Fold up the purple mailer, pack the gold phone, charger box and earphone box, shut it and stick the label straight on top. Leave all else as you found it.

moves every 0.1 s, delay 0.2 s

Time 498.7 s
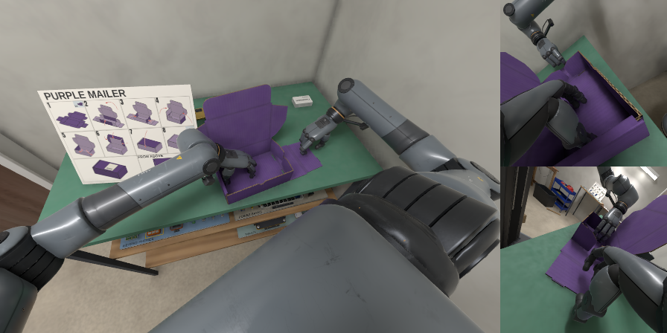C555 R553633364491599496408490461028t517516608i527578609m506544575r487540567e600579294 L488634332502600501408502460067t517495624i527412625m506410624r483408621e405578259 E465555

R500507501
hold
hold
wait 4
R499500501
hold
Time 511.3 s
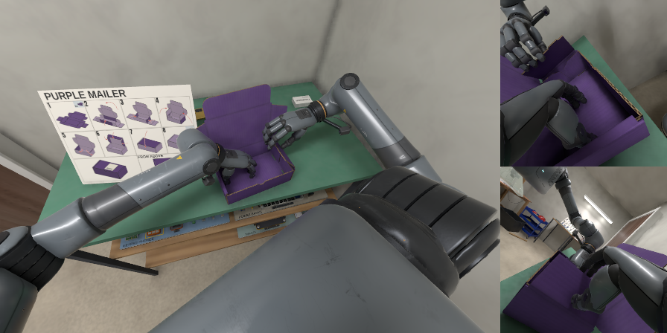C555 R518607349450586489421449466048t517517623i527581625m506582625r484582621e596591287 L488634332502600501408502461067t517495623i527412625m506410624r483408621e405578259 E465555

R532485517504501496500e508486504
R544497523504502497500t500498501
R549501525504501497500t500498501
R548502524505501497500t500498500
R547505524505501497500
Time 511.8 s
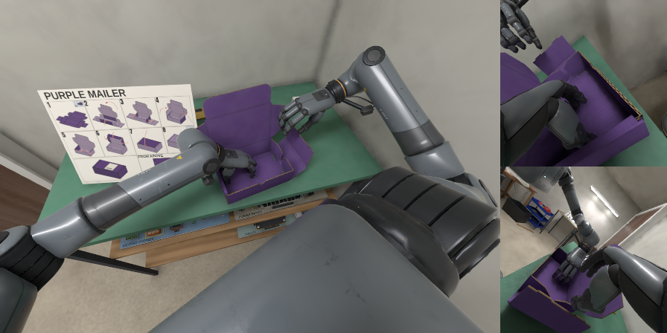C555 R533597356458591497416460464050t517514623i527581625m506582625r484582621e599584289 L488634332502600501408502461067t517495623i527411625m506410624r483408621e405578259 E465555

R540515521505501497500e502494503
R528531515505501497500
R516545508504501497500
R506552503505502496500
R500544501504501497500
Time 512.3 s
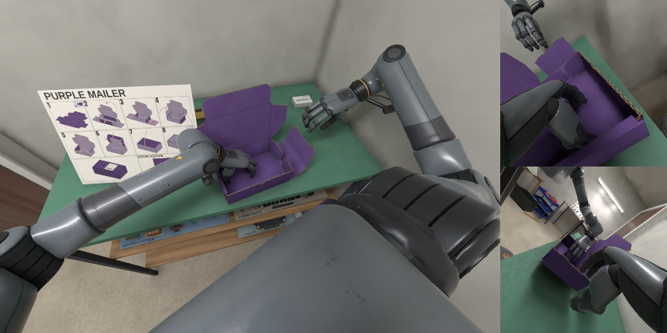C555 R553606366462592506413467462052t517513623i527581625m506582625r484582621e600582290 L488634332502600501408502460067t517495623i527412625m506410624r483408621e405578259 E465555

R499523500
R500506501501500499500
hold
hold
R486500497497500506500
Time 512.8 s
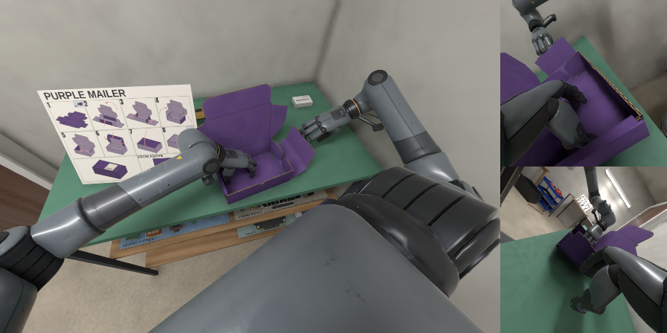C555 R554620366466593512412472462052t517513623i527581625m506582625r484582621e598587287 L488634332502600501408502461067t517495623i527412625m506410624r483408621e405578259 E465555

R474498492494500513500
R473494491493500515500e493511496
R477491492493500515500e494509496
R476491491493500516500
R472493490491500517500m500499500
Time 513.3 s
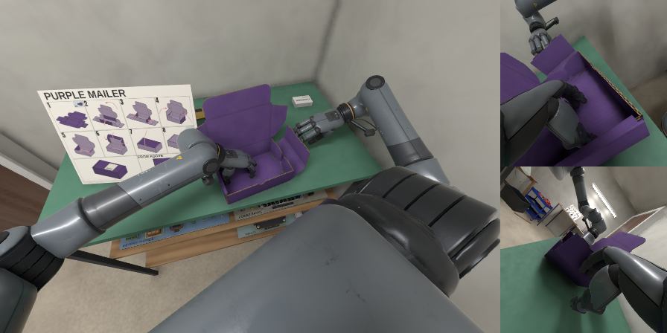C555 R544618362450587505418455465052t517513623i527581625m506581625r484582621e596591286 L488634332502600501408502461067t517495623i527412625m506410624r483408621e405578259 E465555

R469496490490498515500
R468498490489496512500i500501500
R469498490491495506500
R471498490495495499500
R475501492500496491500i500502500m500501500e504494504
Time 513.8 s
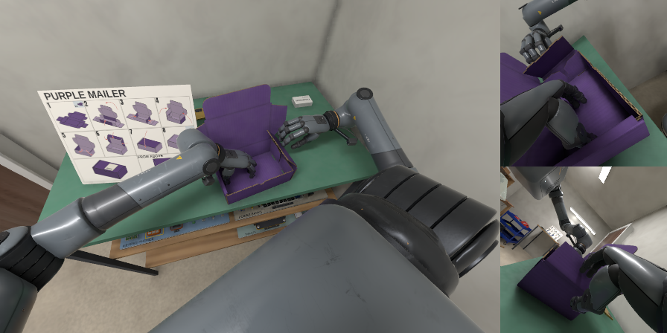C555 R528614355430571489434430472051t517513623i527580625m506581625r484582621e590598285 L488634332502600501408502461067t517495623i527412625m506410624r483408621e405578259 E465555

R481506494504498485500
R487510496506499482500
R491512498507500482500i500497500m500497500r500497500
R494513499507500483500i499491500m500491500r501492500
R496514500507500483500i499488500m500488500r501488500
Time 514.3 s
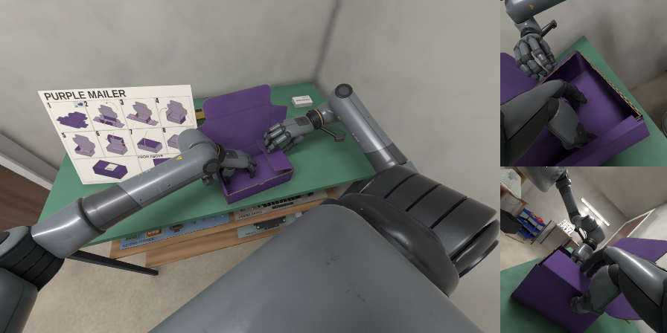C555 R518617351448585489422448466054t517511623i527582625m506581625r484582621e592595287 L488634332502600501408502461067t517495623i527412625m506410624r483408621e405578259 E465555

R500515501507500483500i499488500m500488500r501488500
R504514503508500483500t501509500i500500499m500501499r500497500
R507512505507500483500
R508510505506500484500t500511499i500500499m500501499r500500499
R505511504506500487500t500507500r500497500
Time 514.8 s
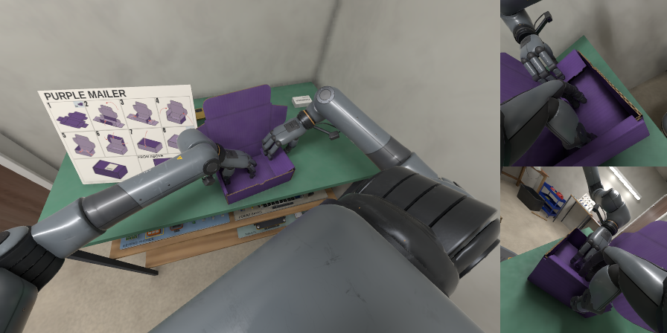C555 R519623351474597500411476462041t517513623i526570625m506570625r485569621e596589289 L488634332502600501408502460067t517495623i527411625m506410624r483408621e405578259 E465555

R501514502505500488500r500498499
R500513501504500491500t500502500i500495500m500497500r500499500
Rt500502500i500496500m500497500r500499500
Rr500499500
R500501502
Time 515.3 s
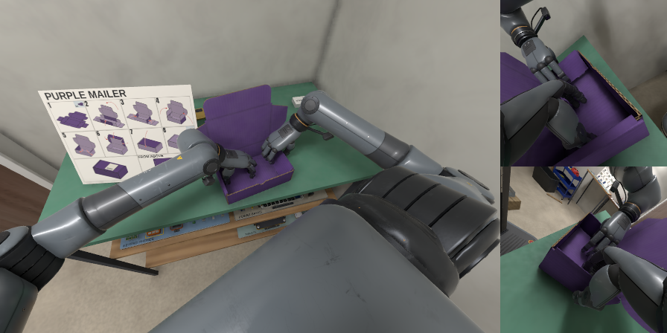C555 R521629352497599510408502461031t517524623i526572624m506572624r485570621e598584292 L488634332502600501408502460067t517495623i527411625m506410624r483408621e405578259 E465555

Rr500499500
hold
Rt500502500i500495500m500497500
Rr500499500
hold
R502506503501500498500
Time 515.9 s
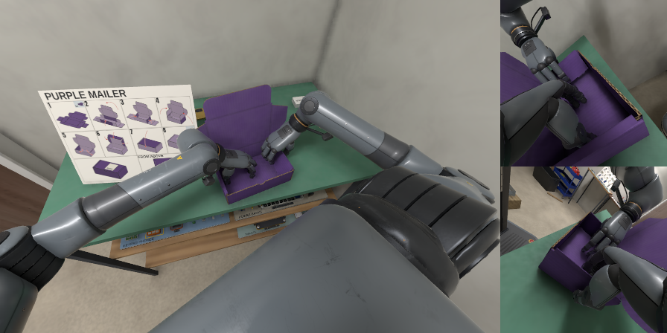C555 R520628352498599511408502461028t517526623i526570625m506570624r485569621e599584292 L488634332501600501408502460067t517495623i527411625m506410624r483408621e405578259 E465555

R503511504502500494500r500499500
R504511503502500494500
R503507503
Rt500501499r500499500
Rt500502499i500496499
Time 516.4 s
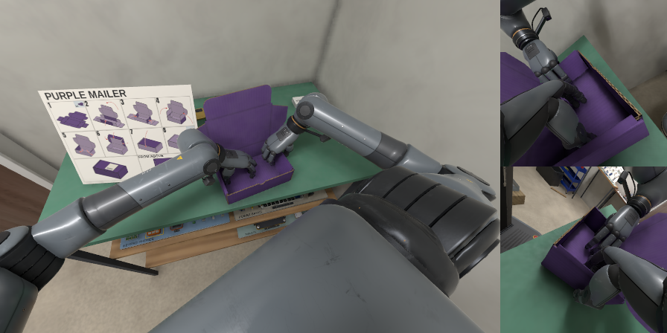C555 R521631352503599513408508461026t518527623i526569625m506569624r486568621e599583293 L488634332501600501408502460067t517494623i527411625m506410624r483408621e406578259 E465555

Rt500503499i500495499m500498499
Rt500503500r500498500
Rt500506499i499493498m500495499
Rt500506499i499492499
Rt500506498i499491498m500495499r500498499
Rt500507498i499491498m500495499r500497499
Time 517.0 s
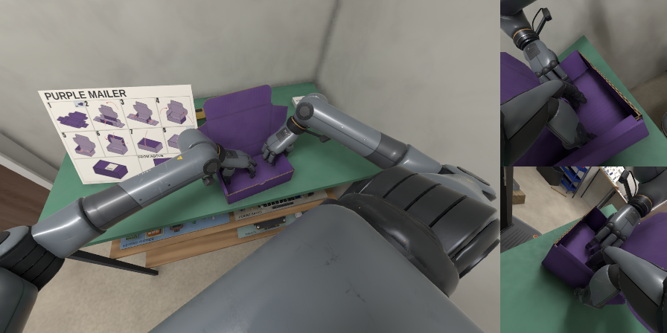C555 R521631352504599513408509461022t518530622i525569624m506569624r486567621e599583293 L488634332501600501408502460067t517494623i527411625m506410624r483408621e405578259 E465555

R502502503499500502500t501508498i499490498m500494499
R502502503498500504500t501508498
R502501503497501506500t501510498i499490498m500494499
R503501503497501506500t501511497i499489497m500493498
R503501503497500506500t501513497i499488497
